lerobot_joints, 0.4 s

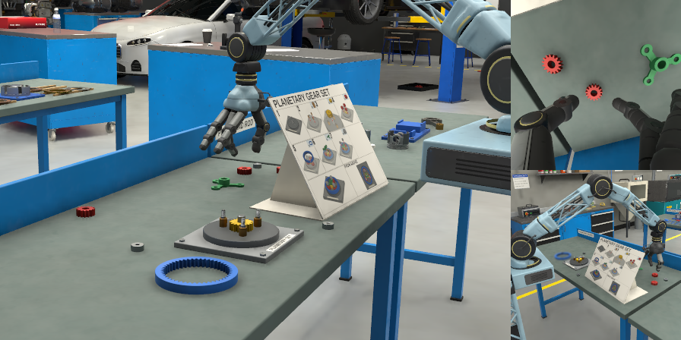R joints 16 53 6 76 -7 51 -85, 850 -164 939, -1 0 -100, 22 98 0, 59, tips 0 -42 176, 30 124 157, 0 40 178, -30 124 157. Torso joints 566. Camera -345 1546 1351, 55 -81 -22, -82 -57 3
{"j1.pos": 15.6, "j2.pos": 52.9, "j3.pos": 6.5, "j4.pos": 76.5, "j5.pos": -6.7, "j6.pos": 51.4, "j7.pos": -84.6, "grip.pos": 39, "thumb_x.pos": 0.0, "thumb_y.pos": -42.1, "thumb_z.pos": 175.8, "index_x.pos": 30.3, "index_y.pos": 124.4, "index_z.pos": 157.0, "middle_x.pos": 0.0, "middle_y.pos": 39.9, "middle_z.pos": 177.7, "ring_x.pos": -30.3, "ring_y.pos": 124.4, "ring_z.pos": 157.0, "t1.pos": 566.0}

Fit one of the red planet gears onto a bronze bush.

{"j1.pos": 16.0, "j2.pos": 54.2, "j3.pos": 6.5, "j4.pos": 75.2, "j5.pos": -7.1, "j6.pos": 51.0, "j7.pos": -85.5, "grip.pos": 39, "thumb_x.pos": 0.0, "thumb_y.pos": -42.4, "thumb_z.pos": 175.8, "index_x.pos": 30.3, "index_y.pos": 124.7, "index_z.pos": 156.8, "middle_x.pos": 0.0, "middle_y.pos": 40.6, "middle_z.pos": 177.6, "ring_x.pos": -30.3, "ring_y.pos": 124.7, "ring_z.pos": 156.8, "t1.pos": 566.1}
